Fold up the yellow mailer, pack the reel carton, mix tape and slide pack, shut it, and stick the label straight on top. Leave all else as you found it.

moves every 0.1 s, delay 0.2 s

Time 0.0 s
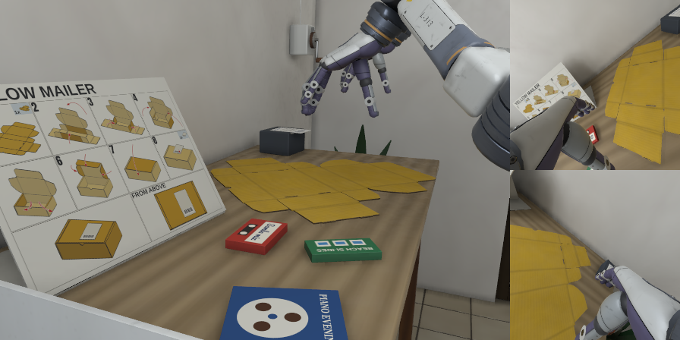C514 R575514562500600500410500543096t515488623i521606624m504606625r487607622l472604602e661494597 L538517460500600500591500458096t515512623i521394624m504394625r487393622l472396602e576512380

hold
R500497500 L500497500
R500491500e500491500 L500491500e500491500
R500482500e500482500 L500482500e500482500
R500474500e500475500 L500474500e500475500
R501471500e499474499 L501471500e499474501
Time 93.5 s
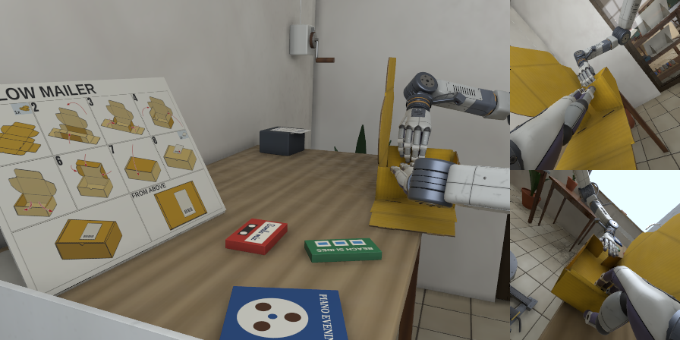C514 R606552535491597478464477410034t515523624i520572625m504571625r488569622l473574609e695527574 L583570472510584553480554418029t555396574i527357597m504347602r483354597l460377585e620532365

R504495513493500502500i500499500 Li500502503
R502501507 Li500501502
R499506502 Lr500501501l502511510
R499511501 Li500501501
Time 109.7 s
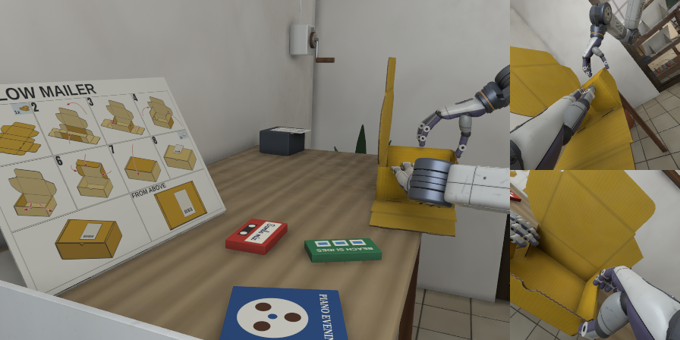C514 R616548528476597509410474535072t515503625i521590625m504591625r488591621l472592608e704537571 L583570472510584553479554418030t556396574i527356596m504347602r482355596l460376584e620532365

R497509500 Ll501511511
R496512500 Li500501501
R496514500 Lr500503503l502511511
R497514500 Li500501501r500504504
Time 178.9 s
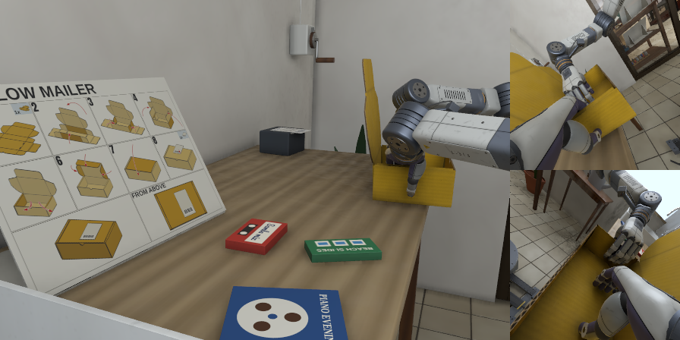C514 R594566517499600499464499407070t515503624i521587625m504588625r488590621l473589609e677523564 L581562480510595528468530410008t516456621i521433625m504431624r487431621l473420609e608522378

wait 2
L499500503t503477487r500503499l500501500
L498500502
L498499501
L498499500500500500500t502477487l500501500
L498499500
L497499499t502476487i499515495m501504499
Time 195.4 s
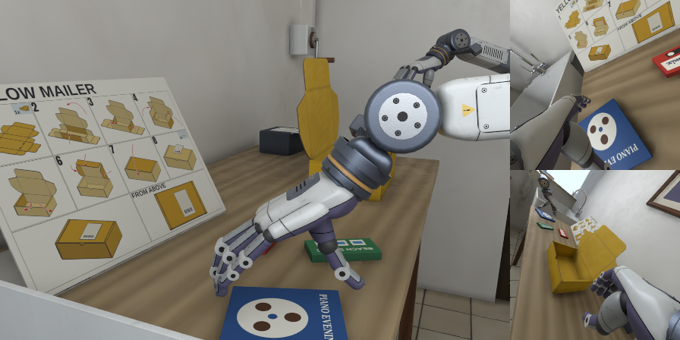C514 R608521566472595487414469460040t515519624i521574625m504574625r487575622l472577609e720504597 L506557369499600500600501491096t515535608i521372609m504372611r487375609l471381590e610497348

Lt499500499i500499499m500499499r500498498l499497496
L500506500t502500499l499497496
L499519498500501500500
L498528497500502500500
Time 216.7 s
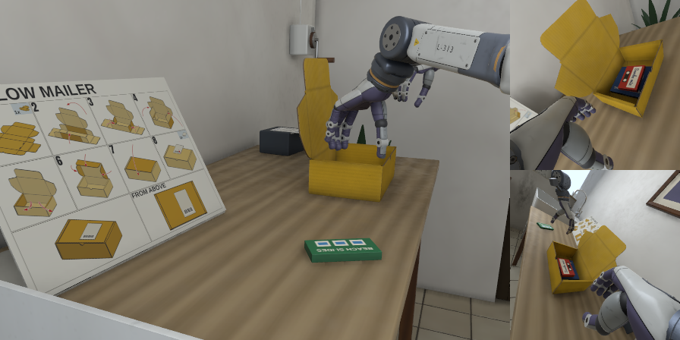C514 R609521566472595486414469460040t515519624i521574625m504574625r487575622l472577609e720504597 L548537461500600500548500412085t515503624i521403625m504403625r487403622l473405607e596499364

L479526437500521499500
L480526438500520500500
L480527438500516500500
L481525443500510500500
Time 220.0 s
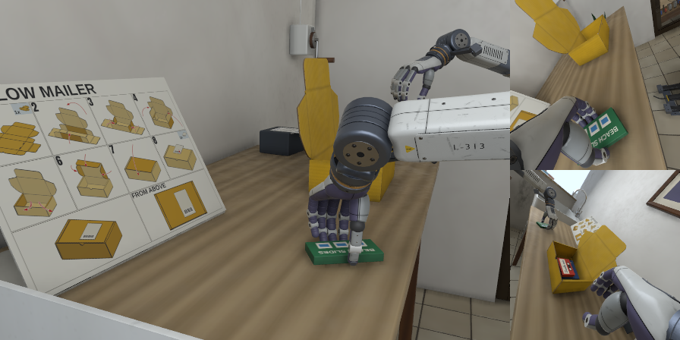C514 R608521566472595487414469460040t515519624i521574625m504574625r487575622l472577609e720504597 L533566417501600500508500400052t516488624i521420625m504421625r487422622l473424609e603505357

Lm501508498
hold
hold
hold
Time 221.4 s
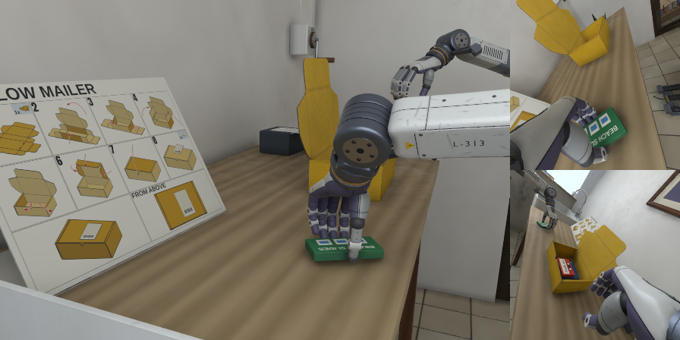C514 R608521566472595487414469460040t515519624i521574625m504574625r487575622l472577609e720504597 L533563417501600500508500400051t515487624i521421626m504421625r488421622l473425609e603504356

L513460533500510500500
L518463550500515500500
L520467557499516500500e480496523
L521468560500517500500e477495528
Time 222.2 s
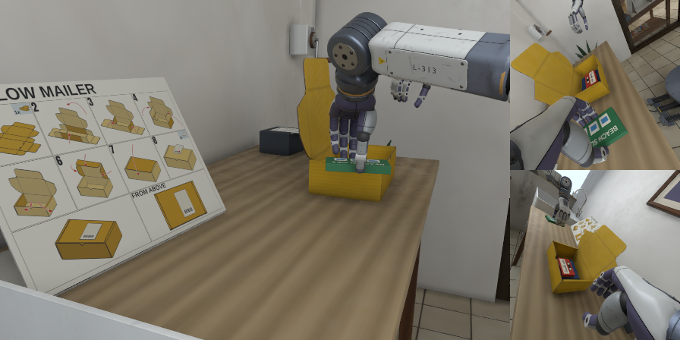C514 R608521566472595487414469460040t515519624i521574625m504574625r487575622l472577609e720504597 L546536452500600500475500403051t515487624i521421626m504421625r488421622l473425609e592500371

L516494568501507499500e480499547
L515498568500505500500
L515500568500504500500
L515501568500503500500
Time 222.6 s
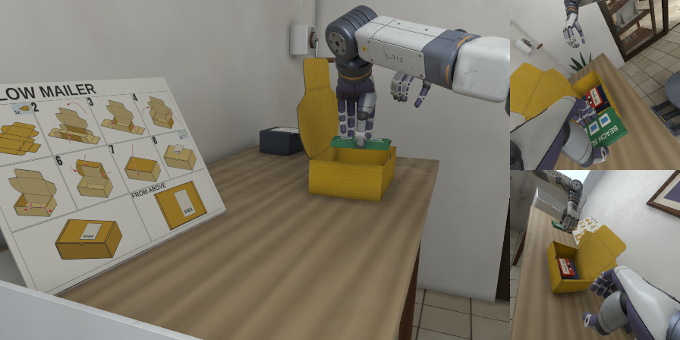C514 R608521566472595487414469460040t515519624i521574625m504574625r487575622l472577609e720504597 L553532478501600500465500406051t515487624i521421626m504421625r488421622l473425609e584500390

L514501568501503500500
L515501569501503501500e495496558
L515502568501503501500e498492560
L512500554500503501500e502494549
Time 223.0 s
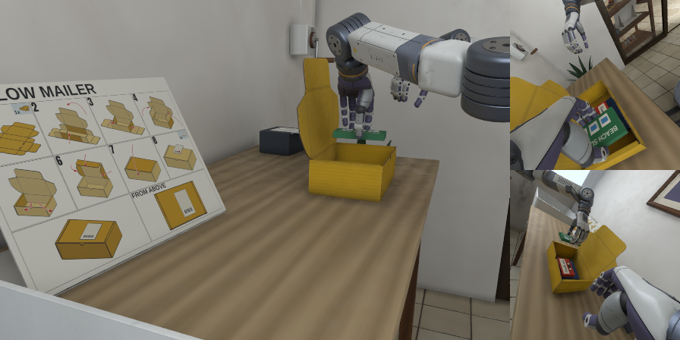C514 R608521566472595487414469460040t515519624i521574625m504574625r487575622l472577609e720504597 L560533505501600500461500408051t515487624i521421626m504421625r488421622l473425609e581501412

L507500529e502498528
hold
hold
hold
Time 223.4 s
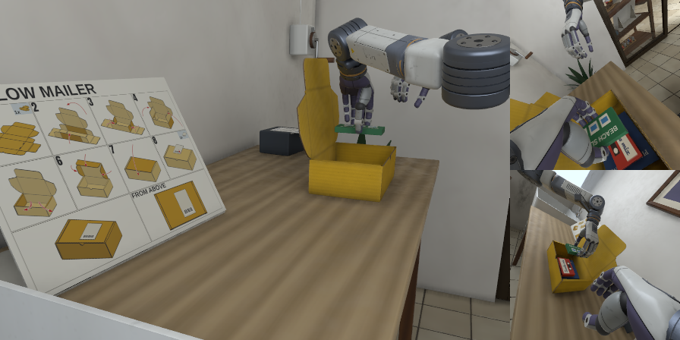C514 R608521566472595486414469460040t515519624i521574625m504574625r487575622l472577609e720504597 L563533519500600499458500409051t515487624i521421626m504421625r488421622l473425609e582499426

hold
L500500501
hold
L500500500
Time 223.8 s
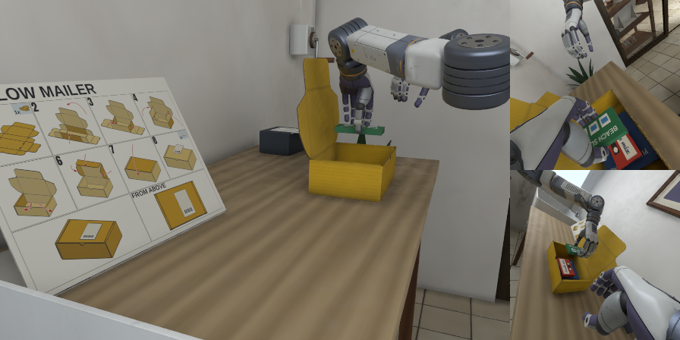C514 R608521566472595486414469460040t515519624i521574625m504574625r487575622l472577609e720504597 L563533519500600500458500409051t515487624i521421626m504421625r488421622l473425609e582499425

hold
L500500501
hold
hold
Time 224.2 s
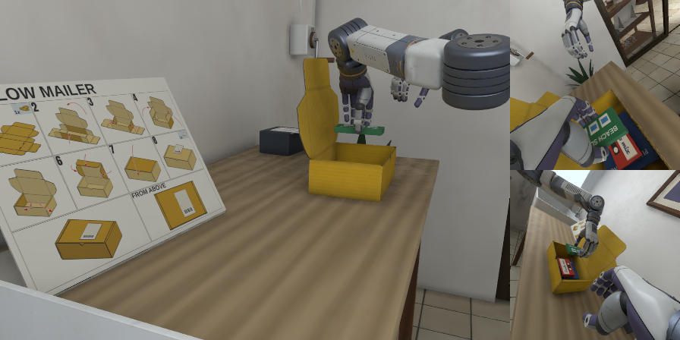C514 R608521566472595487414469460040t515519624i521574625m504574625r487575622l472577609e720504597 L563533519500600500458500409051t515487624i521421626m504421625r488421622l473425609e582499425

L500517499
L501535499
L501545499t501478496
L500541500
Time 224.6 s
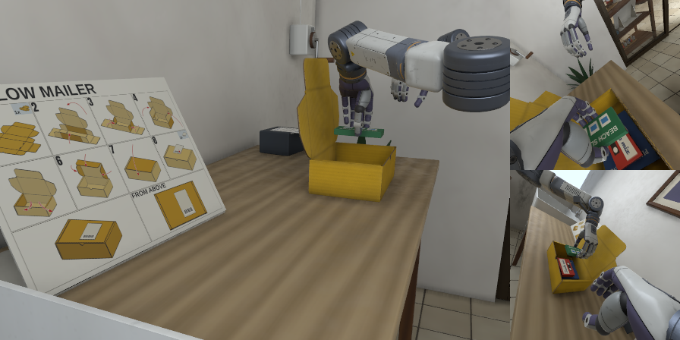C514 R609521566472595487414469460040t515519624i521574625m504574625r487575622l472577609e720504597 L563542519501600500458500409051t515487624i521421626m504421625r488421622l473425609e582502425

L500533500
L501527500e503511499
L500520499e502507499
L500516499e502507499
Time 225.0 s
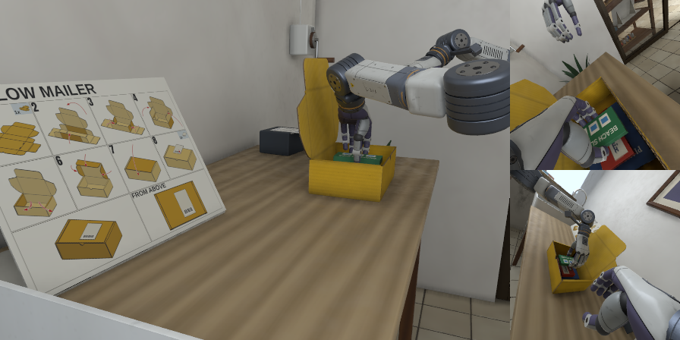C514 R608521566472595487414469460040t515519624i521574625m504574625r487575622l472577609e720504597 L563554519501600500458500409050t515487624i521421626m504421625r488421622l473425609e584509425

L500510500e501503499
Le500500500
hold
hold
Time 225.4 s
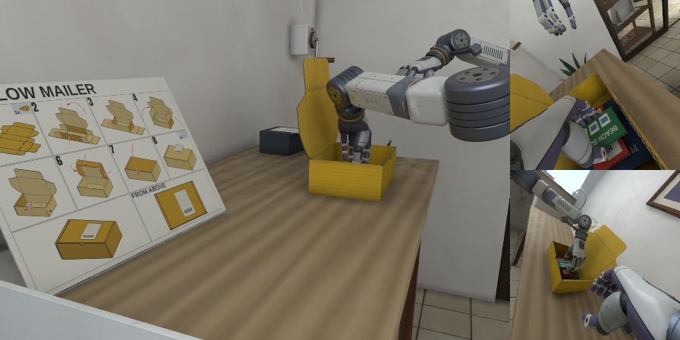C514 R609521566472595487414469460040t515519624i521574625m504574625r487575622l472577609e720504597 L563557519500600500458500409051t515487624i521421626m504421625r488421622l473425609e584510425

hold
Rt500505500i500495500m500495500r500495500l500495500 L499500500t500489499i500506499m500504499r500501500
R500499500 Lt500501500i500501500m500501500r500501500
R500500500t500505500i500495500r500495500l500495500 L499499500t500502500i500498500m500498500r500498500l500498500
Rt500502500i500499500m500499500 L499497500t500503500i500496500m500496500r500495500l500495500
Rt500506499i499497499m500498500 L499483499t500507500i500491500m500491500r500490500l500487500
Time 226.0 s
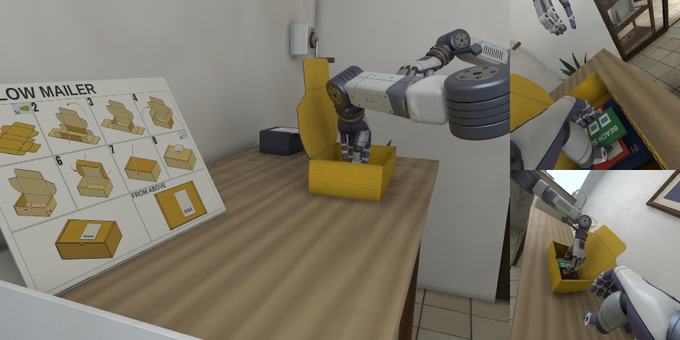C514 R609521566472595487414469460032t515523624i521570625m504570625r487571622l472573609e720504597 L563557519500600500458500409053t515489624i521421626m504421625r488421622l473425609e584510425

Rt500501500i500498500m500499500 L500466500t500506500r500492500l500488500
Rt500506499i500496499m500498499 L500447500t500503500i500496500
R497499497t500498500i500501500m501500500 L500441497500498499500m500499500l500498500
R482496484500503500500m500501500 L499453482501487496500l500499500
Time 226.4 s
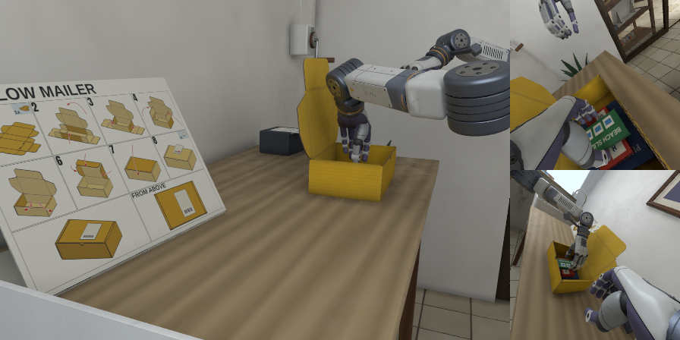C514 R608521566472595486414469460026t515527624i521567625m504568625r487569622l472571609e720504597 L563549519500600500458500409068t515495624i521412626m504412625r488412622l473411609e583505425

R465493467501505499500t500497501 L497472464501476493500e496491450
R454490455501506498500 L495485452502469491500e499496437
R451489453501507498500 L494486450502468490500
R452490455501507498500 L495486453503468489500
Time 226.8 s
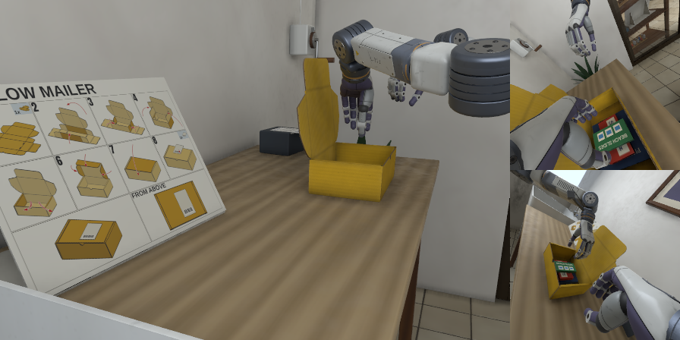C514 R600520559472595488412470464028t515525624i521568625m504569625r487569622l472571609e705507596 L562532510506600501478503402068t515495624i521412626m504412625r488411622l473410609e581500409

R453490457501507499500 L493485456503469489500
R453490456501507499500 L488484458504469488500
R453489456501507499500 L483483460505470487500
R453487457501508499500 L481482462506470486500
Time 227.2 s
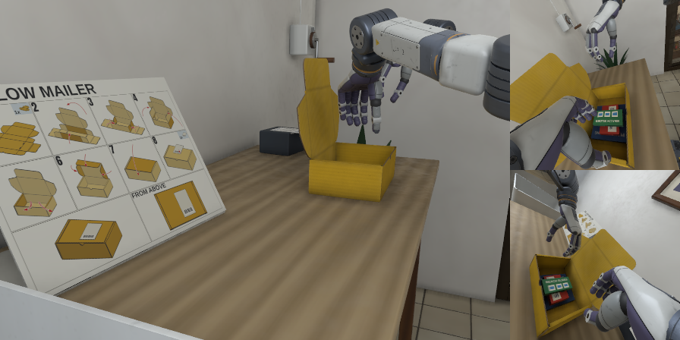C514 R578515539474596492408473473028t515525625i521568625m504569625r487569622l472571609e678508589 L559526490519597512527507404068t515495624i521412626m504412625r488411622l473410609e585499387

R453482461501510500500 L480482464507470485500e515491465
R458470473500515504500 L478482465507470485500
R464457487500519509500 L474482468507472485500
R470449501500523512500e475472480 L463482479507476484500
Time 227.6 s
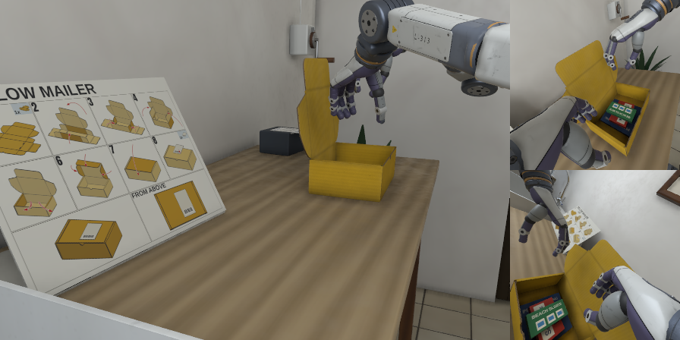C514 R562510526475597495405474483028t515525625i521568625m504569625r487569622l472571609e656503576 L552519478528592528560506421068t515495624i521412626m504412625r488411622l473410609e590496372

R471448509500524512500 L451482492506481482500
R465463515500521509500 L444486507506489483500
R459483518500516506500 L444489516505495485500
R468496514500510503500 L460494516503499490500
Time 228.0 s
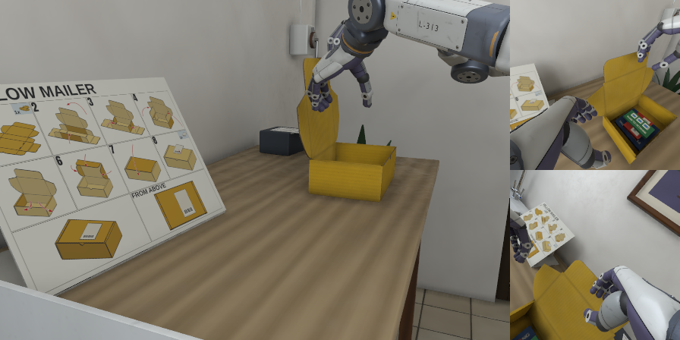C514 R547489527460592506410460514028t515525625i521568625m504569625r487569622l472571609e647493568 L534511473539579547582493443068t515495624i521412626m504412625r488411622l473410609e588495377

R486500507 L482497509
R499499502
hold
hold
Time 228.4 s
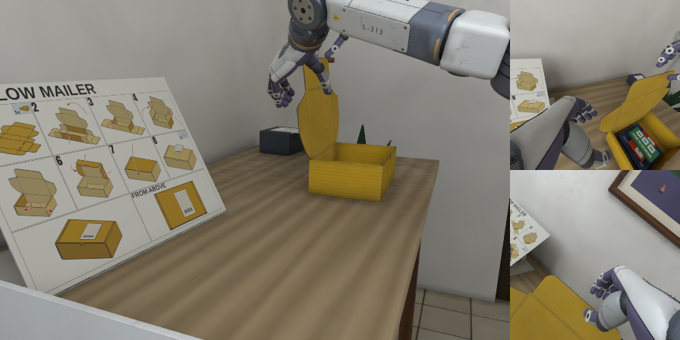C514 R539488531459591510412458522028t515525625i521568625m504569625r487569622l472571609e643491563 L524509477546574549582487444067t515495624i521412626m504412625r488411622l473409609e583494389

L499502500
hold
R499502501 L500502499
L500501499
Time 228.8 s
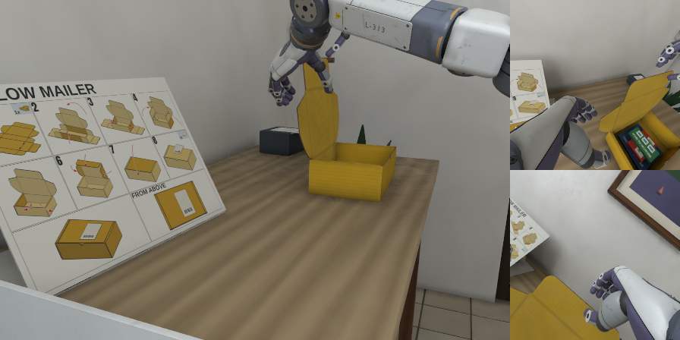C514 R539488531459591510412457522028t515525625i521568625m504569625r487569622l472571609e643491563 L524509477545574549582487444067t515495624i521412626m504412625r488411622l473409609e583494389

hold
hold
hold
L500500500
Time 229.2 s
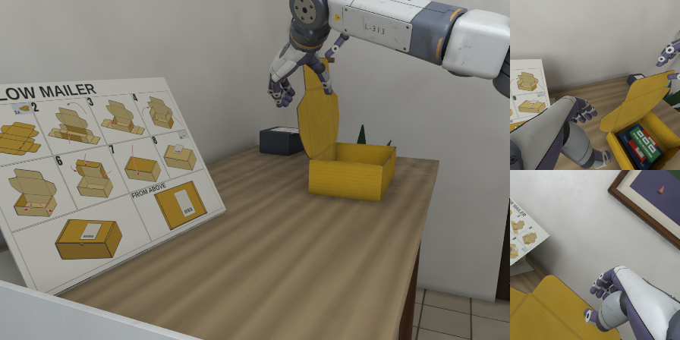C514 R539488531459590510412457522028t515525625i521568625m504569625r487569622l472571609e643491563 L524510477545575549582487444067t515495624i521412626m504412625r488411622l473409609e583494389

R500501500t500506500i500497501m500496501r500495500l500495500 Lt500494500i500505500m500506500r500506500l500506501
R500508500500501500500 Lt500488500i500511500m500512500r500512500l500512500
R499516499t500506500i500495500m500495500r500495500l500495500 Lt500489500i500511500m500512500r500512500l500512500
R500521499t500505500i500493500m500494500r500495500l500494500 Lt500489500i500512500m500512500r500512500l500510499
R501520499t500504500i500494500m500494500r500495500l500494500 Lt500492500i500506500m500505500r500505500l500504500
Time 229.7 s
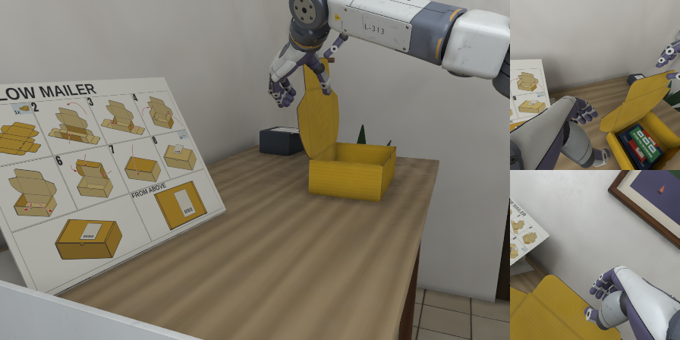C514 R539490531459590510412457522020t515530625i521566626m504565626r487565622l472567609e643493563 L524510477545575549582487444051t515487625i521420626m504420626r488420622l473419609e583494389

R502513499t500505500i500494500m500494500r500495500l500494500 Lt500498500i500505500m500504500r500504500l500503500
Rt500505500i500493500m500494500r500495500l500494500 Lt500497500
Rt500505500i500493500m500494500r500495500l500494500 Lt500497499i500504499m500503499
Rt499505499i500497499m500494499r500494500l500494500 Lt500498500i500501500m500501500
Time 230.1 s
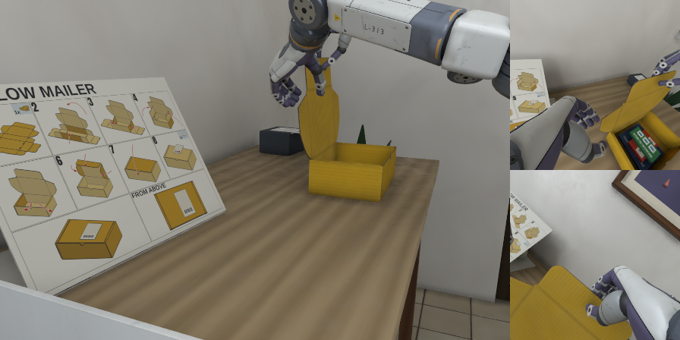C514 R539497531459590510412457523007t516536625i521558626m504558626r487559622l472560609e644496564 L524510477545575549582487444035t515479625i521429626m504429626r488428622l473426609e583494389

Rt500505498i500495498m500499499r500493500l500494500
R500501500500500501500t501511496i499492497m500499499 Lm500499500
R504501499502500506500t502517493i499490496m501498498l501498499e507506508
R509502497503500513500t502518493i499490496l501498499e511511513
